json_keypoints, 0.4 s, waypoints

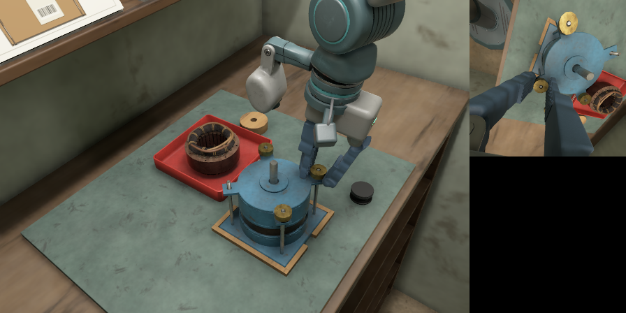R 448 -268 121, 13 -3 -99, 95 -26 14, 23. Camera 412 180 545, 25 -71 -66, -96 -28 -6
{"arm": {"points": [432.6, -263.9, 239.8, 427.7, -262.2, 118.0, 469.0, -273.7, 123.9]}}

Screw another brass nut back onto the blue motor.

{"arm": {"points": [434.8, -261.2, 240.3, 438.2, -267.6, 120.1, 446.5, -285.8, 123.0]}}
